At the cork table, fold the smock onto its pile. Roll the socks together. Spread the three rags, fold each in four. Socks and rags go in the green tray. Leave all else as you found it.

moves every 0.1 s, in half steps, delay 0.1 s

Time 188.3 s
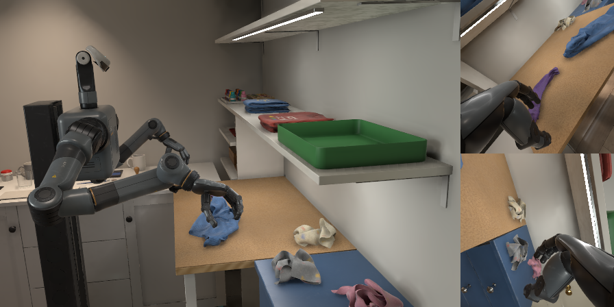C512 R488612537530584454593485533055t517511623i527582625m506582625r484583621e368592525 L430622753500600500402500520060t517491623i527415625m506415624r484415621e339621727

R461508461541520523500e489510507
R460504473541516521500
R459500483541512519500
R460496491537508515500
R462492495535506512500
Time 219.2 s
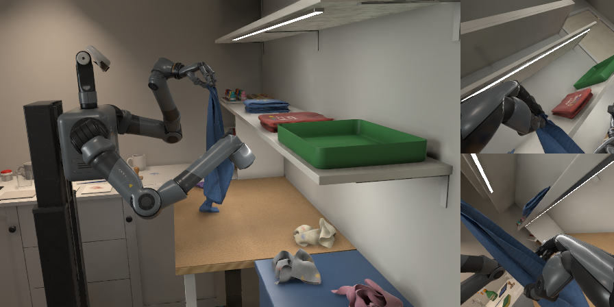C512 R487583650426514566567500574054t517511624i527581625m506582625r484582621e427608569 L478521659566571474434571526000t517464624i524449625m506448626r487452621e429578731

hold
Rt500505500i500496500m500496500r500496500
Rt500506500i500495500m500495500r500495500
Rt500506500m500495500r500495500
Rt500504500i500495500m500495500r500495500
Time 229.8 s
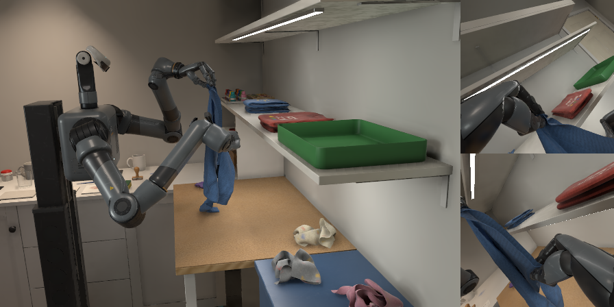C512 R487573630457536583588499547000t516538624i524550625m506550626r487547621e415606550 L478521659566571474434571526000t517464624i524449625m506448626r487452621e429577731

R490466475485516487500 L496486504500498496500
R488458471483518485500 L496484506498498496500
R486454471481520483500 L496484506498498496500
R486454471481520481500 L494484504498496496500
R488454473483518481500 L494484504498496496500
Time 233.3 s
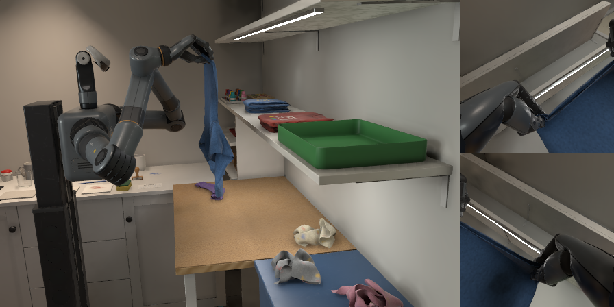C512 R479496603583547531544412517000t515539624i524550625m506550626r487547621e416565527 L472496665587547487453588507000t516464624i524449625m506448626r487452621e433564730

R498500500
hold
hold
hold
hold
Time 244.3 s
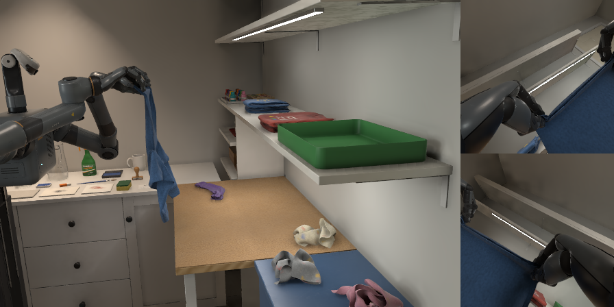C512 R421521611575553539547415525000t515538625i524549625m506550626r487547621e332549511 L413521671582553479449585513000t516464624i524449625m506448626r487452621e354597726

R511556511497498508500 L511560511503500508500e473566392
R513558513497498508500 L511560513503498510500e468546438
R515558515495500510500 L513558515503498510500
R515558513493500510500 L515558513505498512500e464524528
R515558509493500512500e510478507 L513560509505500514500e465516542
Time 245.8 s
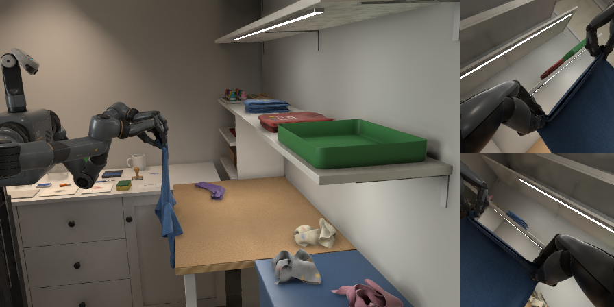C512 R434570618555578530568438538000t515539624i524550625m506551626r487547621e347557515 L426570678560578484424562520000t516464624i524449625m506449626r487452621e332621709

R526554504493502510500m500487493 L526556504503496512500
R526554504493504510500 L528554504501496510500
R528552504495506510500 L528552504501496510500
R530554504495506508500 L528554504503496510500
R532554504495506508500 L530552504503494508500
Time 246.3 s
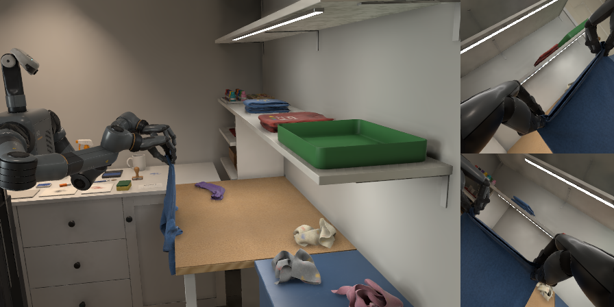C512 R441586619548584524575447538000t515539624i524550625m506551626r487547621e355566520 L434586679552585488417553518000t516464624i524449625m506449626r487452621e330623708

R532552504495506508500e525520520 L532554504503494508500
R534550504495506508500e525520522 L532552502501494508500t505466484
R534548504497506508500e522524524 L534550504501494508500
R534548504497506508500 L536548504501494508500
R536548504497506508500 L536548504501494508500e513490519
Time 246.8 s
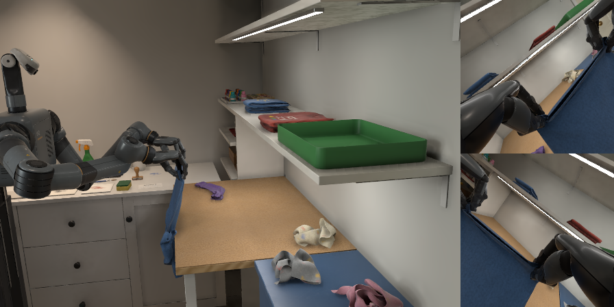C512 R450600620542589519581454535000t515539624i524550625m506551626r487547621e362573526 L443600680545589492412546515000t516464624i524449625m506449626r487452621e331623707

R538548505498504506500 L536548504502494506500e514490523
R540546507498504506500 L538548507502496506500
R542544507498504506500 L540544507502496506500
R542544505498506504500 L542544505502496504500
R544542505498506504500 L544544505502496504500
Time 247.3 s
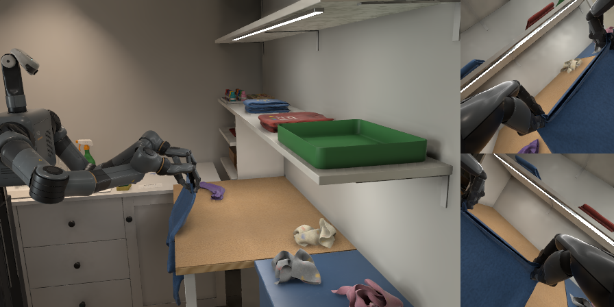C512 R460613622537592515585460533000t515539624i524550625m506551626r487547621e368580534 L452613681540592495409540511000t516464624i524449625m506449626r487452621e336620708

R544540505498504504500 L544542507502494506500
R546538505498504504500 L544540507500494504500
R548538505498506504500 L546540505500496504500e530482498
R548538505498506504500 L548538507502496504500e534474508
R550536507500504502500 L549536509502494504500e536472504
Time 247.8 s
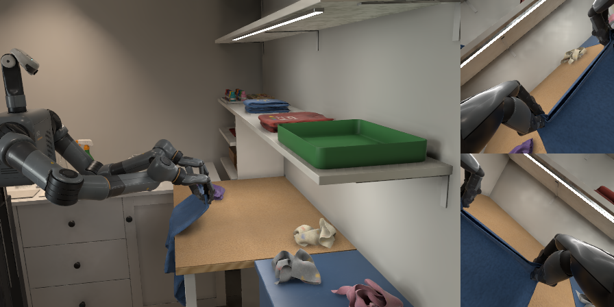C512 R473626623533594511589465530000t515539624i524550625m506551626r487547621e374585545 L466626683534594497406535507000t516464624i524449625m506449626r487452621e343616706

R552534508500504502500 L548536507
R550532505500506502500 L548534507500496502500
R544526505500506502500 L544528505500496502500e535470492
R538520505 L536520504500496500500e532468502
R528514502500502500500 L528514508
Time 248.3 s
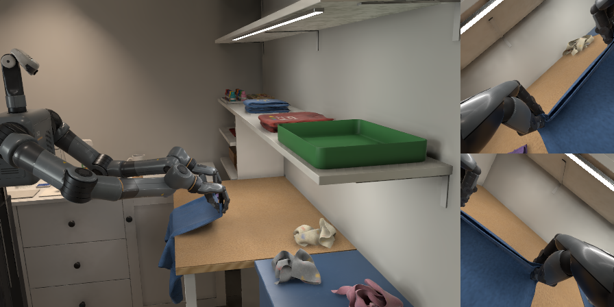C512 R486636625530595509591469526000t515539624i524550625m506551626r487547621e380587558 L479636685531595499405531503000t516464624i524449625m506449626r487452621e354608704

R518510501 L520510505500498500500
R510506501
R504500500 L502500500
hold
L500500502
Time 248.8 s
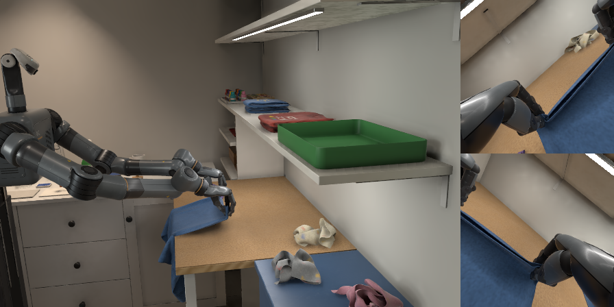C512 R491638626530595509592469525000t515539624i524550625m506550626r487547621e381587564 L483638685531595500405531501000t516464624i524449625m506449626r487452621e357605704

hold
hold
hold
hold
B502500500
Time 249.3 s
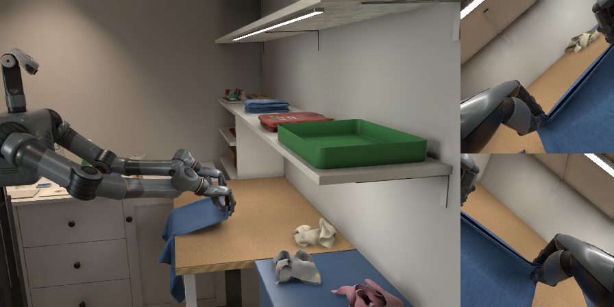C512 R491638626530595509592469525000t515539624i524550625m506550626r487547621e381587563 L483638686531595500405531501000t516464624i524449625m506449626r487452621e357605704

B503500500
B504500500
B504500500
B505500500
B506500500
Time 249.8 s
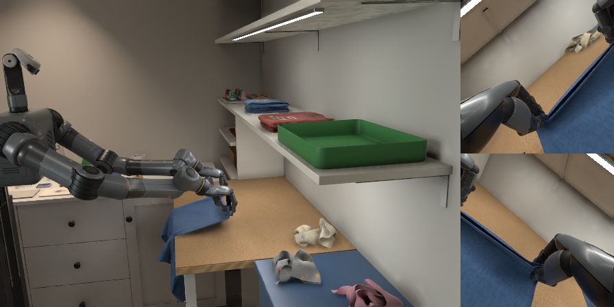C512 R492638626530595508592469525000t515539624i524550625m506550626r487547621e383587564 L485638686531595500405531501000t516464624i524449625m506449626r487452621e359605704

B508500500
B508500500
B509500500
B510500501
B511500501
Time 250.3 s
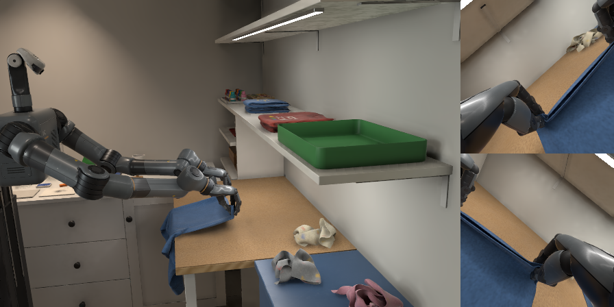C512 R496638626530595508592469525000t515539624i524550625m506550626r487547621e387587564 L489638686531595500405531501000t516464624i524449625m506449625r487452621e363605704

B511500500
B511500500
B512500500
B513500500
B514500500
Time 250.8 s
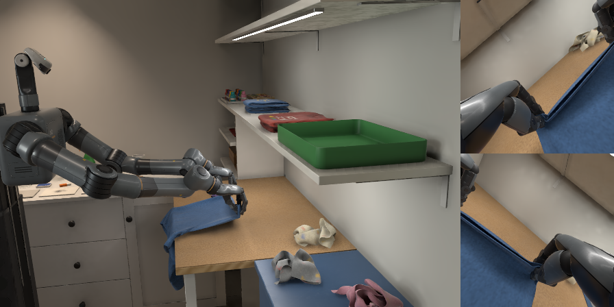C512 R502638627530595509592469525000t515539624i524550625m506550626r487547621e393587565 L495638687531595500405531501000t516464624i524449625m506449625r487452621e369605705

B515500501
B515500501
B515500501
B515500500
B516500500
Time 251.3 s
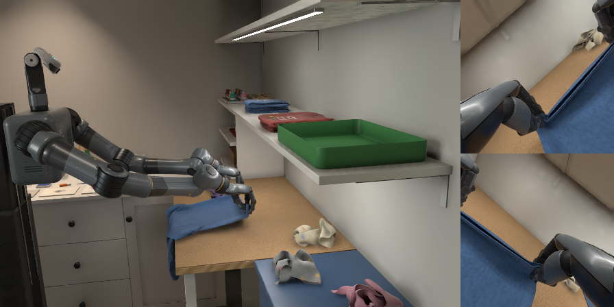C512 R511638629530595509592469525000t515539624i524550625m506550626r487547621e401587566 L503638689531595500405531501000t516464624i524449625m506449625r487452621e377605706

B517500500
B517500500
B517500500
B517500501
B517500501
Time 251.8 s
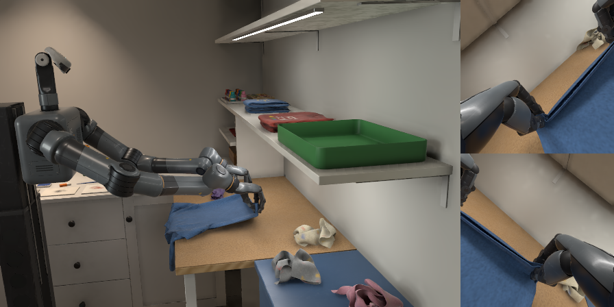C512 R520638630530595509592469525000t515539624i524550625m506550626r487547621e411587567 L512638690531595500405531501000t516464624i524449625m506449625r487452621e386605708

B517500501
B517500500
B517500500
B517500500
B517500500
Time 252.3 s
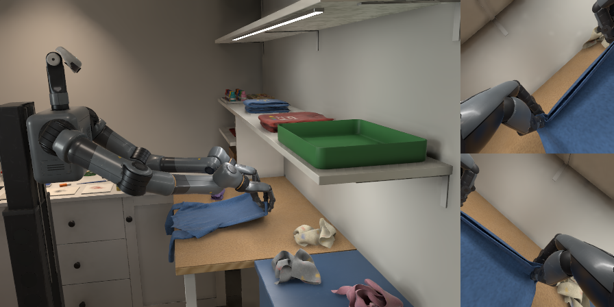C512 R529638632530595509592469525000t515539624i524550625m506550626r487547621e420587569 L521638691531595500405531501000t516464624i524449625m506449625r487452621e395605709

B516500500
B516500500
B516500500
B516500501
B515500501
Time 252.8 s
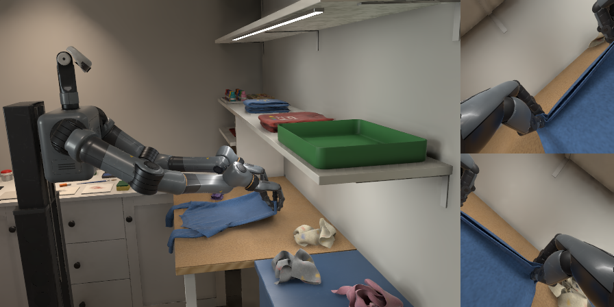C512 R538638633530595509592469525000t515539624i524550625m506550626r487547621e429587570 L530638693531595500405531501000t516464624i524449625m506449625r487452621e404605710

B515500500
B514500500
B514500500
B513500500
B512500500
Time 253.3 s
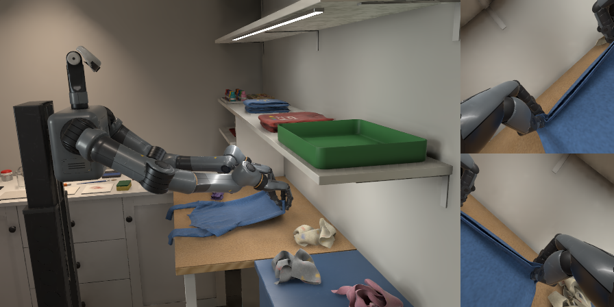C512 R546638634530595509591469526000t515539624i524550625m506550626r487547621e437587571 L538638694531595500405531501000t516464624i524449625m506449625r487452621e412605711

B512500500
B512500500
B510500501
B509500501
B509500500
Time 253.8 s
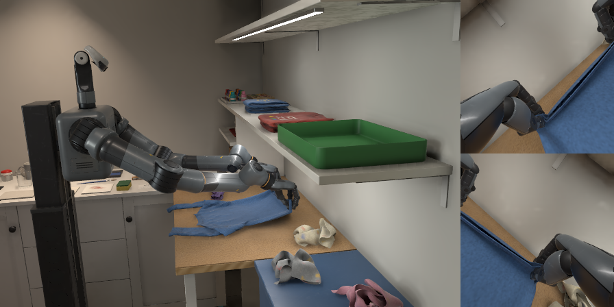C512 R552638635530595509591469526000t515539624i524550625m506551626r487547621e444587572 L544638695531595500405531501000t516464624i524449625m506449625r487452621e418605712

B508500500
B507500500
B506500500
B506500500
B505500500
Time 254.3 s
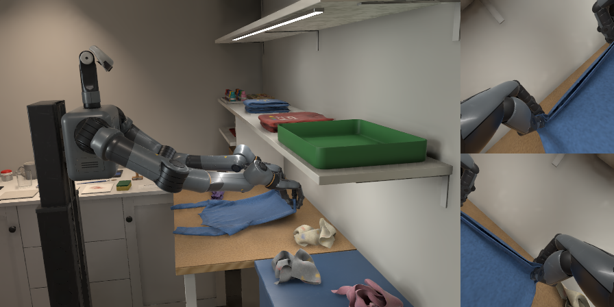C512 R557638636530595509591469526000t515539624i524550625m506551626r487547621e448587573 L549638696531595500405531501000t516464624i524449625m506449625r487452621e422605713

B504500500
hold
B501500500
hold
hold
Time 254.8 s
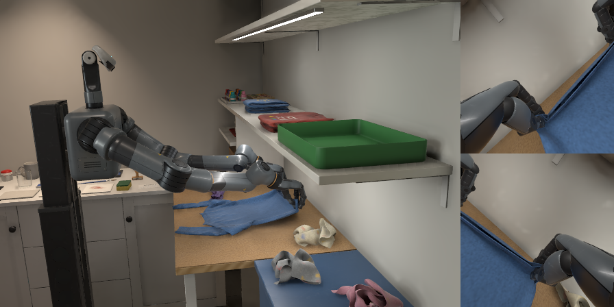C512 R558638636530595509591469526000t515539624i524550625m506551626r487547621e450587573 L550638696531595500405531501000t516464624i524449625m506449625r487452621e424605713

hold
R500502504500498500500 L502500496500502500500
R499504508500496500500 L503500492502504500500
R499504514498494502500 L503500486502508502500
R499504518498492502500 L505502482500510502500
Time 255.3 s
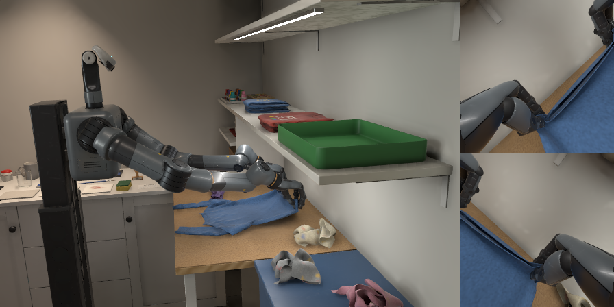C512 R558639637530595509591469528000t515539624i524550625m506551626r487547621e450587574 L551638695530595500405530503000t516464624i524449625m506449625r487452621e425604713

R498506524500490502500 L507502478500512502500
R496508528500490502500 L506502472498514502500
R496504530500488502500 L504502470498514502500
R496502530502488504500 L502502472498512502500
R494502528504490504500 L502500472496512504500
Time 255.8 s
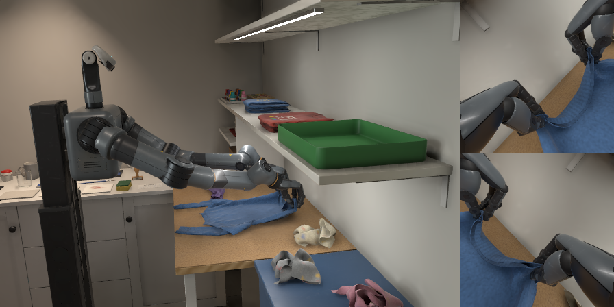C512 R558640645526596511588471537000t515539624i524550625m506551626r487547621e451586578 L552639688528596496405529514000t516464624i524449625m506449625r487452621e427601711

R494502528504490504500 L504500470494512504500e514482501
R496502528504488504500 L504502470494510504500e514480505
R496504528506488506500 L502506476494510506500e514482501
R496510524506490506500 L503510478494510506500e515480491
R499516520506492506500 L503516480494510506500
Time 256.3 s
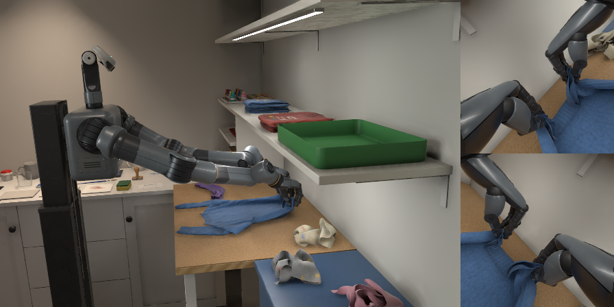C512 R556641652520596518586474545000t515539624i524550625m506551626r487547621e454583582 L553640680523596488406526523000t516464624i524449625m506449625r487452621e431597711

R503522512504494506500 L503522486494506504500
R504526506502496504500 L504526494496504502500
R504522502 L504526500498502502500
R504520498 L504520500
R504514496 L504514504
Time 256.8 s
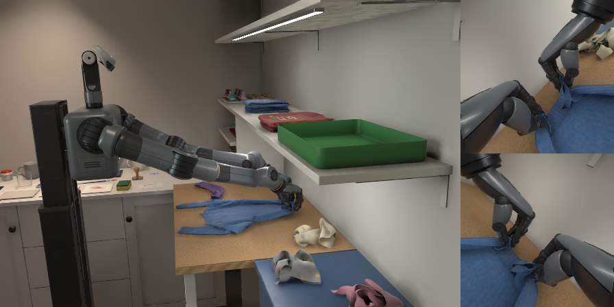C512 R557648655516596521585476548000t515539624i524550625m506551626r487547621e455582589 L554646678520596483406524526000t516464624i524449625m506449625r487452621e434592706

R504510498 L504510504
R502506498
hold
hold
hold
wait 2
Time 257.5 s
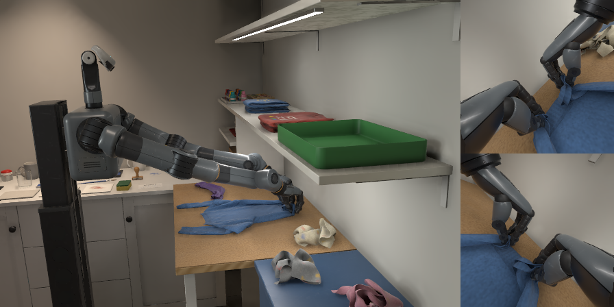C512 R557649654516596521585476547000t515539624i524550625m506551626r487547621e454583592 L554648678520596483406524526000t516464624i524449625m506449625r487452621e436590704

R502502502
hold
hold
R502502500
hold
hold
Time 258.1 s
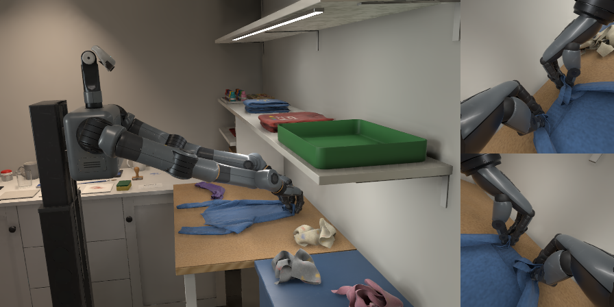C512 R557650654516596521585476547000t515539624i524550625m506551626r487547621e454583592 L554648678520596483406524526000t516464624i524449625m506449625r487452621e436590704

L502500500
hold
hold
hold
hold
L500500500
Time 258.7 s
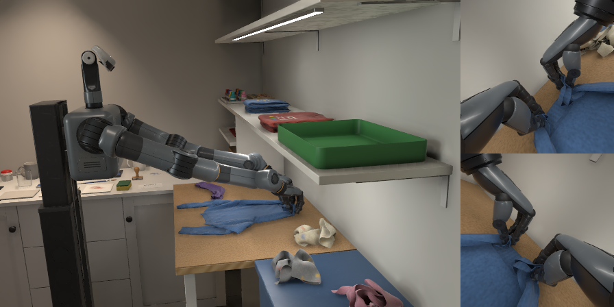C512 R557650655516596521585476547000t515539624i524550625m506551626r487547621e454583592 L555647678520597483406524526000t516464624i524449625m506449625r487452621e436590704

hold
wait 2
Rt506533484i499482491m500488493r500501500 Lt505467485i498520490m500510494
Rt504520491i500494497m500497496r499507501 Lt503480492i499507497m500502497r499494500
Rt502499498i501509500m500509498r499515501 Lt501499498i501493500m500490499r498483502
Rt502487500i502517500m500515499r498519500 Lt501511499i501485500m500485499r498482500
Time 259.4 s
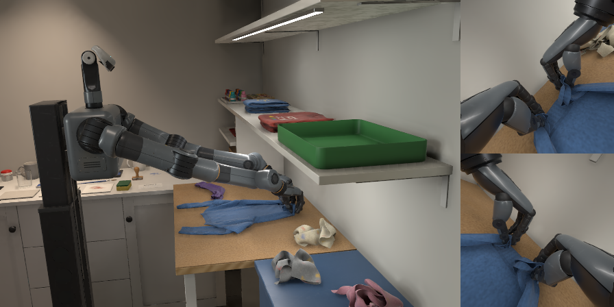C512 R557650655516596521585476547000t515540624i524551625m506553626r487551621e454583592 L555647678520597483406524526000t516463624i524447625m506447625r487449621e436590704

Rt502484500i502517499m500513499r499514500 Lt501513500i502484500m500485500
Rt501486501m500511500r499508499 Lt500514501i501487499r499493498
Rt500494500i500504500m500504500 L500500500t500510500i500495499m500496500
Lt499508500i500500499
Li500501500m500501500
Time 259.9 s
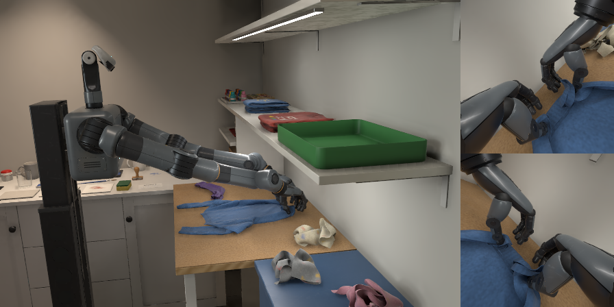C512 R558650655516596521585476547027t517525624i526569624m506568624r486568621e454583592 L555647678520597483406524526029t517476623i526431624m506431624r486432621e436590704

hold
Lt499501500
Lt500500501
Rt499500500 Lt500499501
Lt500498501
Lt500498500
Lt500497500
hold
Rt501500500 Lt499497500
hold
R500498498
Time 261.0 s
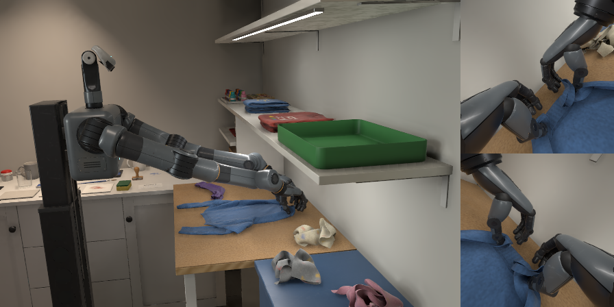C512 R557650655516597521585476547027t517525623i525568625m506568625r485568621e454583592 L555647678520597483406524526026t517475624i525432624m506432624r485431621e436590704

hold
Lt500499500
hold
hold
R498488500 L500492502
R498474500 L498482504
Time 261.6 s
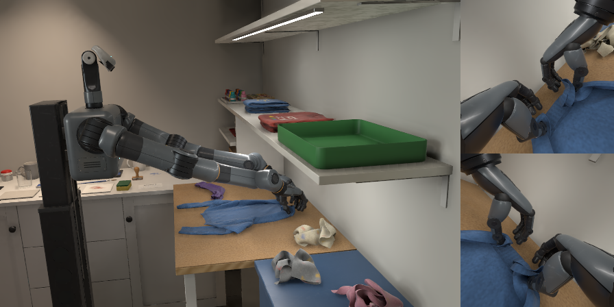C512 R557649654516597521585476548027t517525623i525568625m506568625r485568621e454583592 L555647678520597483406524526025t516474624i525432624m506432624r485431621e436590704

R498458498 L496466504
R492446493 L492452505t500501500
R475442478 L475446516502500500500
R458450463498500502500 L454454527
R445462452494500502500 L438464534504500502500
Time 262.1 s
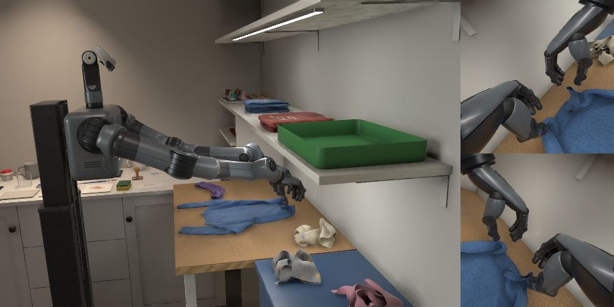C512 R554637651516597520585476547027t517525623i525568625m506568625r485569621e455579580 L551636681520597484406524526026t516474624i525432624m506432624r485431621e432595712

R435474450494500502500 L429476535506500502500
R431482447494502502500e468486414 L425484535506500502500
R431488447494502504500 L426488533506500504500
R429490447494502504500 L424490533508500505500
R429492449494500504500 L424492533508502505500
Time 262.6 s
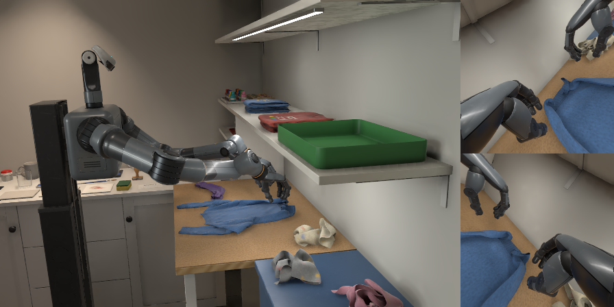C512 R538630638516598515586479547027t517525623i525568625m506568625r485569621e447576556 L533631689519598489406521526026t516475624i525432624m506432624r485431621e417605729

R429490451494500504500 L422492531506502504500
R427492451494502504500 L422492531504500504500
R425492453494502506500 L422492529504500506500
R425492455494500506500e455462449 L420492525504502506500
R425490457496498506500 L420490523504502506500
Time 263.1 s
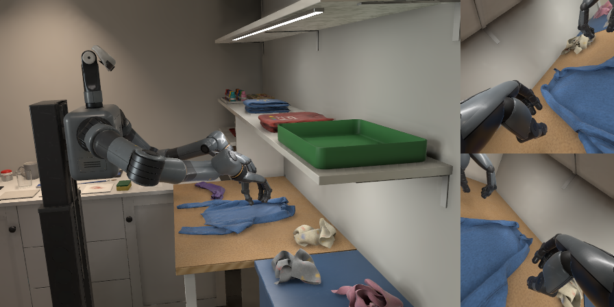C512 R516627623514599508587484547027t517525623i525568625m506568625r485569621e434571539 L509628699515599495405516528026t516475624i525432624m506432624r485431621e400610740

R422490461495498508500 L418490521503502508500
R422490463495498508500 L419488517501502508500e445492536
R422490465497496508500 L419490515501504508500e444490534
R420490467497496508500 L417490514501506510500
R424492469495496508500 L423492513501506510500
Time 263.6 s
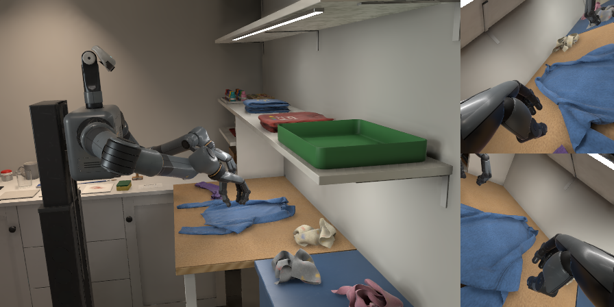C512 R495624613509599505586490549027t517525623i525568625m506568625r485569621e420559527 L486625704510599498405510531026t516475624i525432624m506432624r485431621e384610749

R447496478495496508500 L445494508
R473498488 L472498504502502504500
R484500493 L486500503
R486502495500498504500 L488502501
R486500495 L484500501500502502500
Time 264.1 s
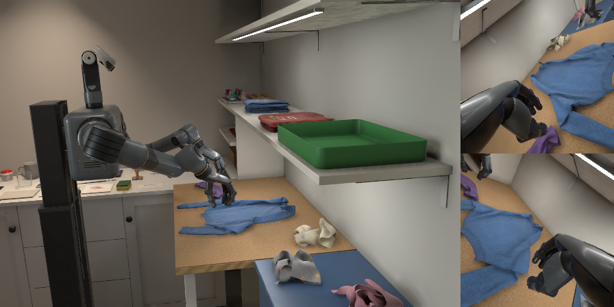C512 R484623609505600503586494551027t517525623i525568625m506568625r485569621e411550523 L475624706506600499406506533026t516475624i525432624m506432624r485431621e374608753

R482496495 L482496501500502502500
R482496495 L484498503
R484500497498498502500 L486498503500500502500
R486502499498496502500e486518493 L486498501502502502500
R486500497500498502500e477544490 L484498501502502502500
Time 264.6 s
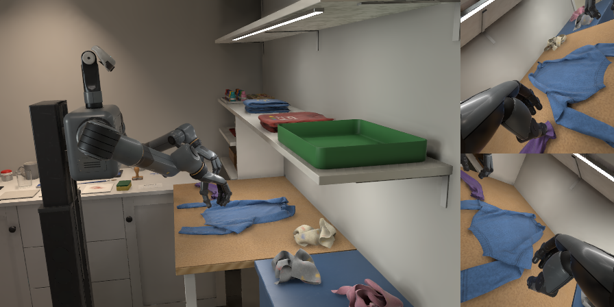C512 R479623607504600502585496553027t517525623i525568625m506568625r485569621e409547523 L471624706504600499406505534026t516475624i525432624m506432624r485431621e371607754

R483500513500494500500e477594490 L484498501
R486494531500490496500e476664506 L486498501500500502500
R493492512500496498500e452706529 L490498501
R496496470498506502500e424704557 L492500501500502502500
R494498466e430686587 L490500501
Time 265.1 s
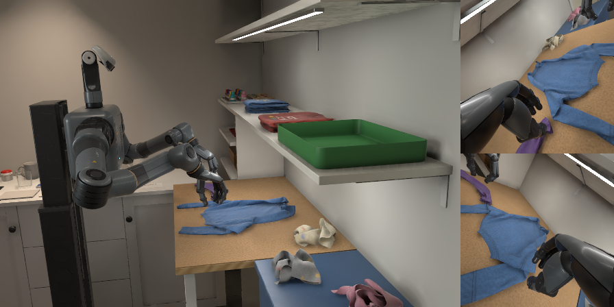C512 R476622610504600502583496556027t517525623i525568625m506568625r485569621e400580523 L467623706503600499406503535026t516475624i525432624m506432624r485431621e368606755

R493496483496502500500e454662619 L488498501
R488500497498500502500e466640644 L488500501
R488502499e476606645 L490500501500500502500
R490498499e487570625 L490500501
R490496499496498500500e496548612 L490498501502502502500
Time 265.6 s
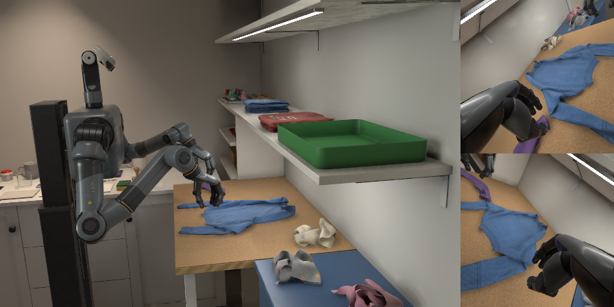C512 R473622604502600502584497554027t517525623i525568625m506568625r485569621e385621555 L464623707502600499407502536026t516475624i525432624m506432624r485431621e365606755

R488496501496498502500e498536620 L488498499
R484496501498498502500e500528654 L482496499e487508491
R480494501498498502500e502512673 L478498501500502502500e483546455
R486494503498498502500e506500615 L484500503e491548451
Re507496539 Le497520478
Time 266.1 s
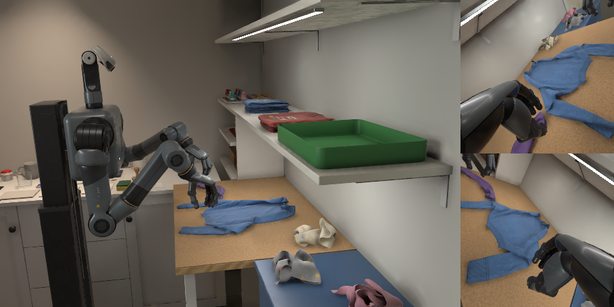C512 R469622603500600501584499555027t517525623i525568625m506568625r485569621e383631593 L460623707501600500407501537026t516475624i525432624m506432624r485431621e362610751

hold
hold
hold
R500498504
R500498504
